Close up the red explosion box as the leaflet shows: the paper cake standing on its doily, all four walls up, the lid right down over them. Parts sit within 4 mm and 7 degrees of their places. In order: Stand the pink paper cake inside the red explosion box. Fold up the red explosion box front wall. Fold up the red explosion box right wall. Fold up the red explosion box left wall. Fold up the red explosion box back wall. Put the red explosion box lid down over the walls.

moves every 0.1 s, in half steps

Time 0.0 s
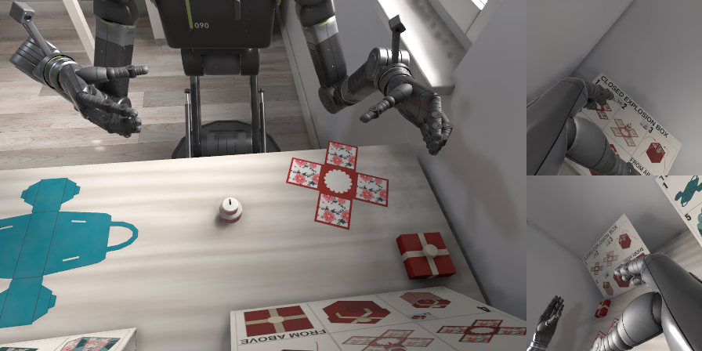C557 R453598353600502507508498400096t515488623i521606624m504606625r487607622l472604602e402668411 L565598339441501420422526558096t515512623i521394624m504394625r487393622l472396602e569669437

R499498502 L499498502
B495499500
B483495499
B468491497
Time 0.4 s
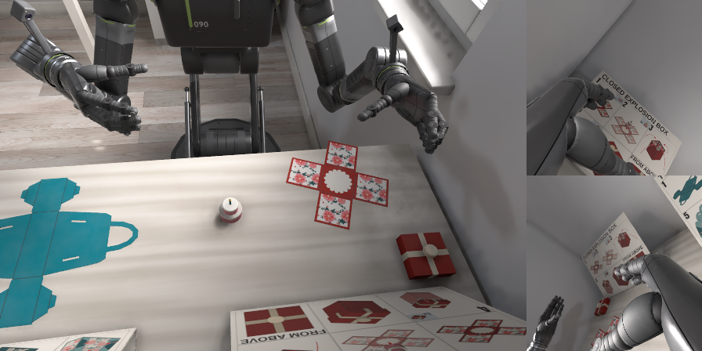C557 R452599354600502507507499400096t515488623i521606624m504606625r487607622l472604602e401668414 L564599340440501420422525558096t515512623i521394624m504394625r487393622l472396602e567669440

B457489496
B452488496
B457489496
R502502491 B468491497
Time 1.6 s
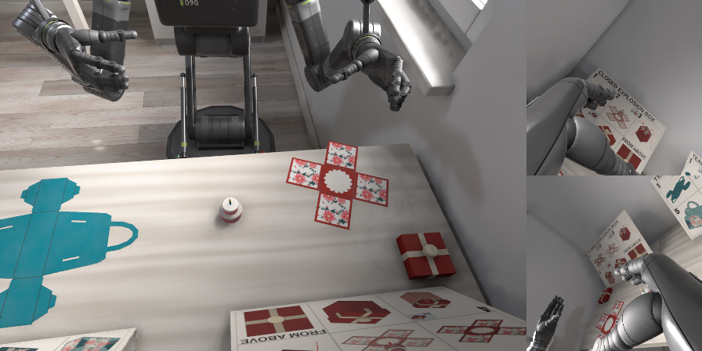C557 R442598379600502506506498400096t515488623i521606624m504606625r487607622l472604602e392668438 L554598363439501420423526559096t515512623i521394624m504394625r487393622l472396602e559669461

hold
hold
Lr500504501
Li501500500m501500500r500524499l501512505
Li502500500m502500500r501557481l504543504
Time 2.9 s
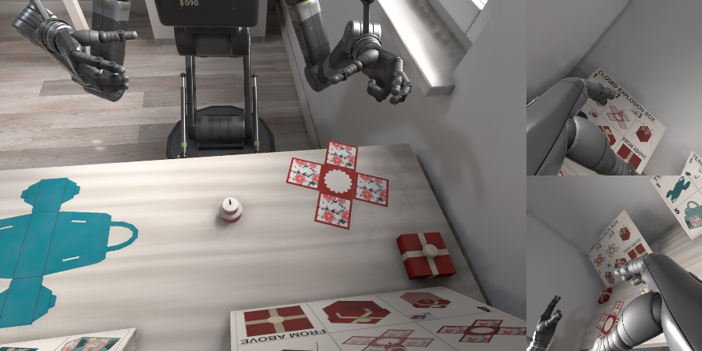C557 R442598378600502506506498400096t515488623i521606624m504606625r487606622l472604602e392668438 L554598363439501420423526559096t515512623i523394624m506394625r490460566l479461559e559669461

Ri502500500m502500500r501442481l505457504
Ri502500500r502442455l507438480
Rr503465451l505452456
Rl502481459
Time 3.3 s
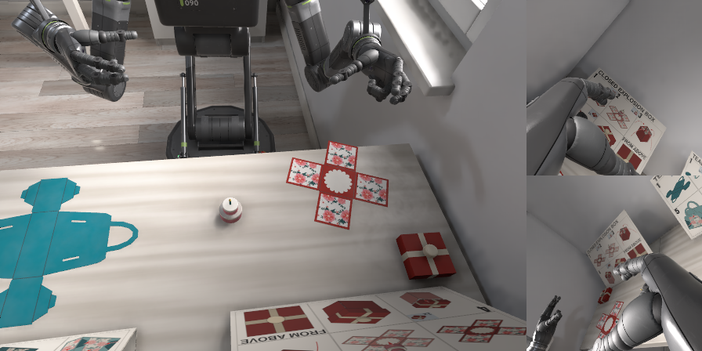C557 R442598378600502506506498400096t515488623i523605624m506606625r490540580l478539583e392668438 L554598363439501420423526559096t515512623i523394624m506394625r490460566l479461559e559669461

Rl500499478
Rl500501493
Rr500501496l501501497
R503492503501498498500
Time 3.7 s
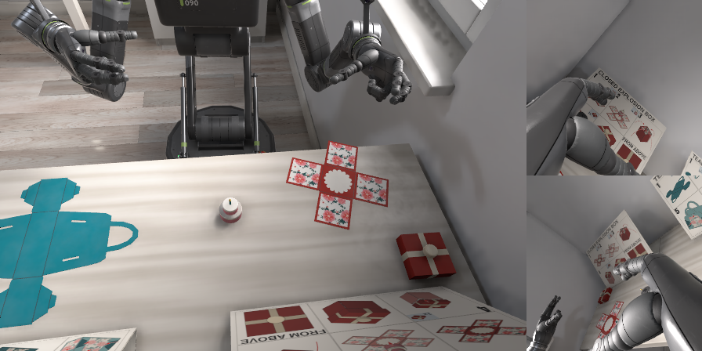C557 R442598378600502506506498400096t515488623i523606624m506606625r490540569l478539561e392668438 L554598363439501420423526559096t515512623i523394624m506394625r490460566l479461559e559669461

R512480507502492491500r500500498e498496492
R526466512506484482500r500500499e495492487
R536452518510478475500e491488482
R544438526516470467500e490484476
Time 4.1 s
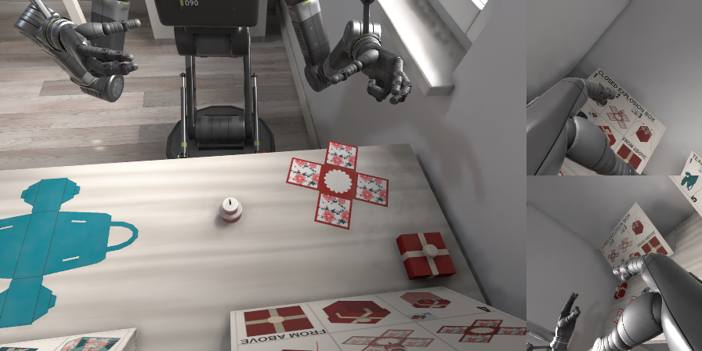C557 R447592381598490516516501401096t515488623i523606624m506606625r490540566l479539560e391666435 L554598363439501420423526559096t515512623i523394624m506394625r490460566l479461559e559669461

R547426531522462459500e488480470
R550420534531454454500e487476466
R548416533544448453500e486470462
R544416528556442452500e483464459
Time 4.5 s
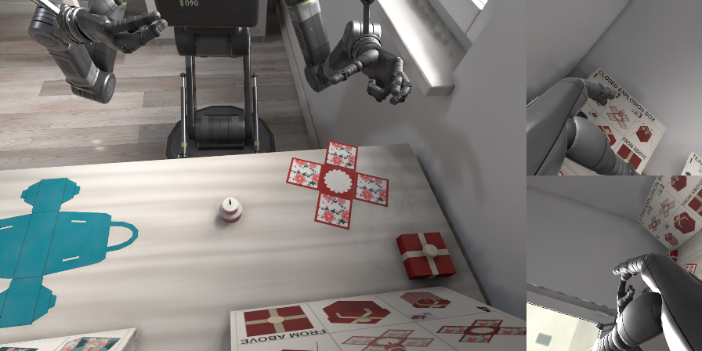C557 R456575388582457538547512412096t515488623i523606624m506606625r490540566l479539560e389661428 L554598363439501420423526559096t515512623i523394624m506394625r490460566l479461559e559669461

R542418518568436453500e481460458
R539428500583434455500e479456458
R540442479597434460500e477452459
R544464455607434466500e477450461
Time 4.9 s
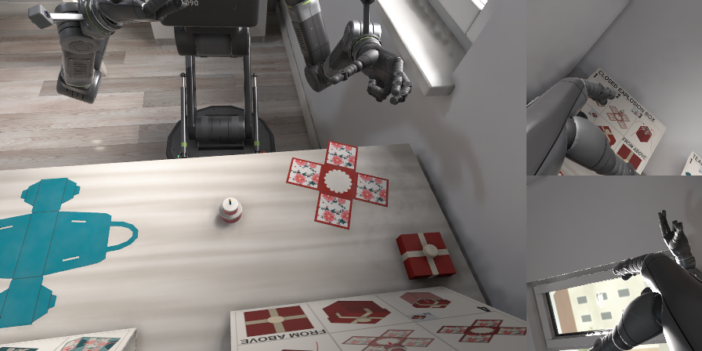C557 R464559388544415530585529456096t515488623i523606624m506606625r490540566l479539560e385653419 L554598363439501420423526559096t515512623i523394624m506394625r490460566l479461559e559669461

R550490431615438472500e478448462
R559518416622442478500e480446464
R566546412626448483500
R567570418625454488500
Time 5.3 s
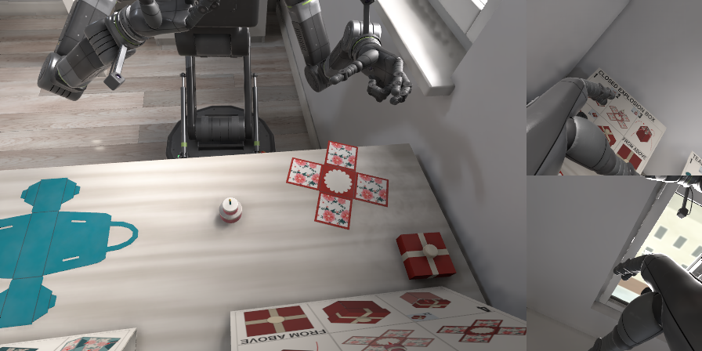C557 R475561369528410466595523519096t515488623i523606624m506606625r490540566l479539560e382642412 L554598363439501420423526559096t515512623i523394624m506394625r490460566l479461559e559669461

R565590423621462489500
R556604431615472490500
R545618436611482491500e490450476
R531622444603492491500e488448478
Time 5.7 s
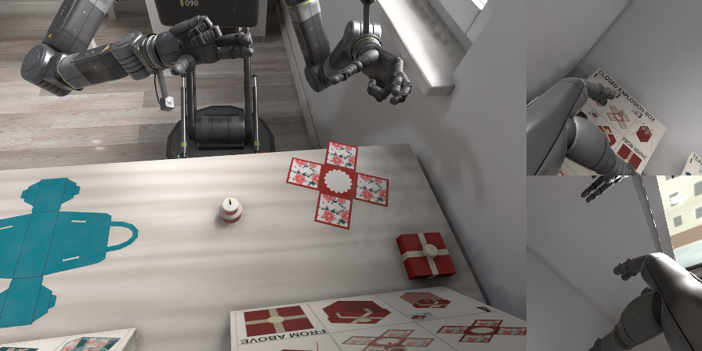C557 R486580354535452420589491544096t515488623i523606624m506606625r490540566l479539560e380633407 L554598363439501420423526559096t515512623i523394624m506394625r490460566l479461559e559669461

R516620452595500492500e489452482
R504616462587506492500e492458486
R494606469577510494500e493462487
R487594474565514495500e493466489
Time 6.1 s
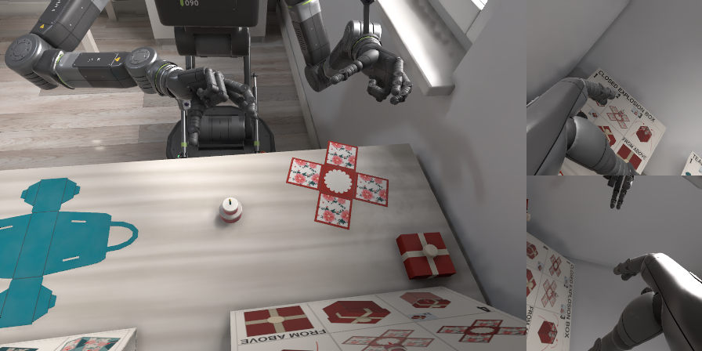C557 R489610343532514406588459524096t515488623i523606624m506606625r490540566l479539560e378625404 L554598363439501420423526559096t515512623i523394624m506394625r490460566l479461559e559669461

R485578481552516494500e496472491
R484560488540514496500e496478493
R485544491531512498500e497484495
R488526495518508499500e498488499
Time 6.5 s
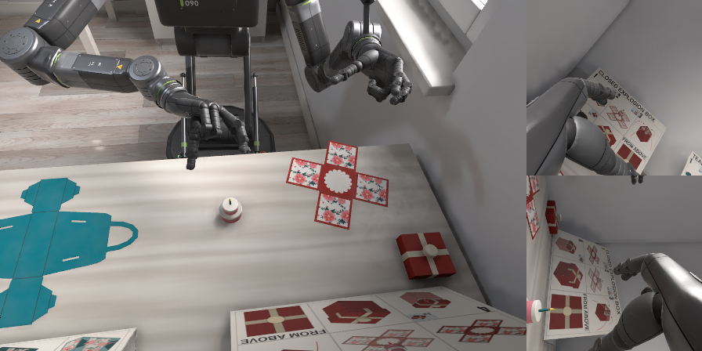C557 R486625340524541412588453502096t515488623i523606624m506606625r490540566l479539560e377621402 L554598363439501420423526559096t515512623i523394624m506394625r490460566l479461559e559669461

hold
hold
R499498502
hold
hold
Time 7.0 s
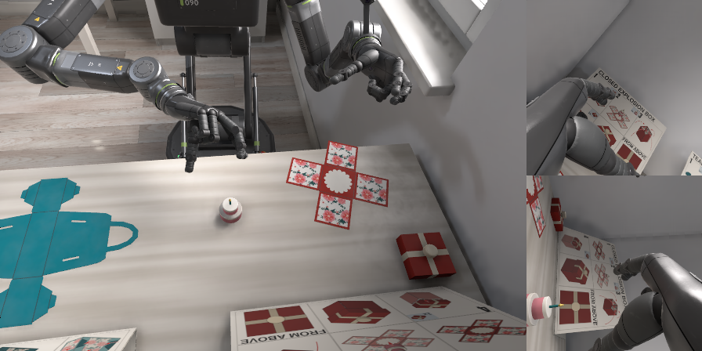C557 R485627339522544413588453499096t515488623i523606624m506606625r490540566l479539560e377620402 L554598363439501420423526559096t515512623i523394624m506394625r490460566l479461559e559669462

hold
hold
R499494504
R497494505
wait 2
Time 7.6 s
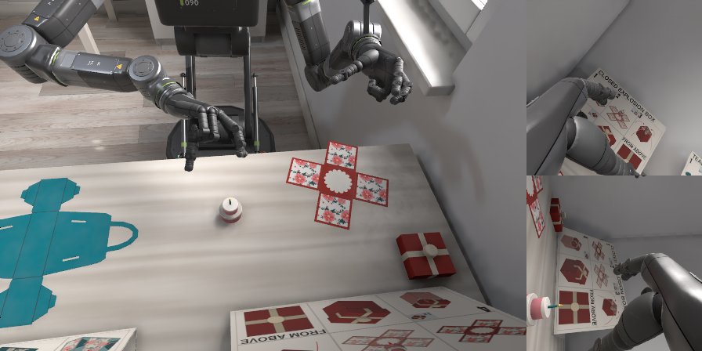C557 R485626340522544413588453499096t515488623i523606624m506606625r490540566l479539560e377620402 L554598363439501420423526559096t515512623i523394624m506394625r490460566l479461559e559669462

hold
R502498499506514498500i500498501 L496502499501496489500t500499500
R508496498510530499500t500507502i500494502m500497501r500500499l500500499 L491508498505490478500i500501500
R510496499513538501500t500502501i500495501m500498500r500500499 L491512496507486471500m500501500
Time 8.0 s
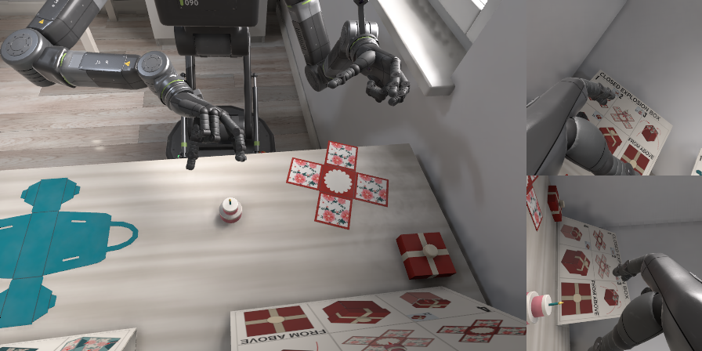C557 R486626339511548413587453485096t515491624i523602626m506605626r490540566l479539560e381621401 L553600362443508418424532556096t515511623i523395624m506394625r490460566l479461559e559668462

R510496499515538500500t500504501i500496500m500496500r499500500 L491512496507486471500t500499501i500501501m500502500
R508496498515538500500t500504500i501497499m500496499r500500501e562498475 L488512495505488472500
R507496496513538501500t500505501i501496500m500496500e566496476 L486512495505488472500t500498501i501501501m500502500
R507496496513538501500t500504500m500495500e569496480 L488514495507486471500
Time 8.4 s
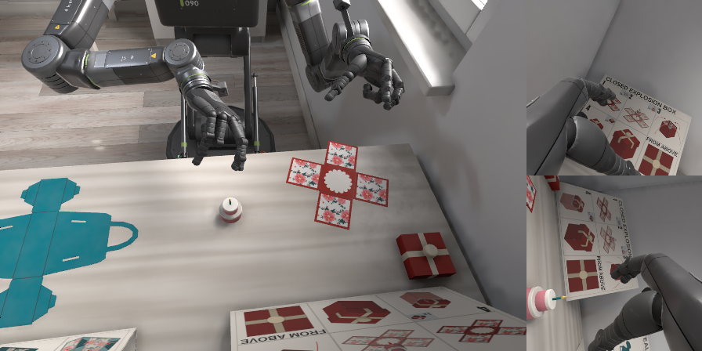C557 R487627338488556418579456458088t515495625i524596625m506600625r490540566l479539559e393621396 L551604361454522414426545551096t515510624i524396625m506396625r490460566l479461559e559669461

R508496498515536500500i500495500m500495500 L488512495507486471500
R506496498516526500500m500495500 L488512495505488474500i500501500m500501500
R503498497519512501500t500502499i500496500m501495500 L486512495505488472500t500499500m500502500
R499496496523494502500m501495500 L486512495507488471500t500495501
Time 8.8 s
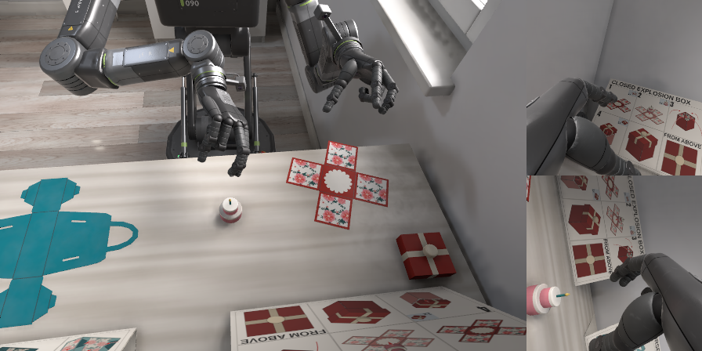C557 R488627338477566428572463442079t515498625i524591626m506593625r490540566l479539559e404620394 L550607359468534412432557547094t515508624i524401627m506398625r490460566l479461559e558669460

R498494499528480503500t500504500i500497500m500495500 L484512494507486471500t500499500i500498499
R497494497530474503500t500505500m500496500 L486512493507486471500
R498498499530474503500i500497500m500496500 L488514493507488471500t500501500m500501500
R499498498530474503500t500504500 L490514494505488472500t500497501i500495499m500502501
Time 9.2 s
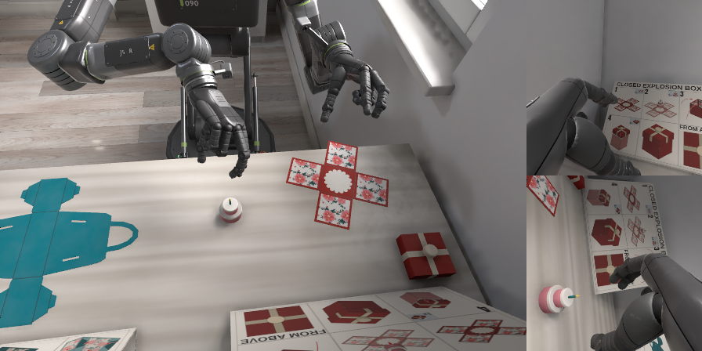C557 R488627337486579441583476449070t516503625i524588625m507588625r490540566l479539559e400616393 L548611358484543411440567544091t515507624i523403627m506399625r490460566l479461559e557669458

R499496498530472503500t499504500i500496500m500496500 L490514494505486472500t500491501i500497499m500504500r500500498l500500498
R499496496529472501500t500504500 L488514495507486471500t500499500m500501500r500499500l501500500
R497496497529472501500t500504500i500496500m500497500 L488514495507488471500t500498500i500498499m500502500r500499500e498498494
R499498498532472502500t500504500m500498500 L488512495507488471500t500504499i500495498m501500500r500500501l500500501e499498496
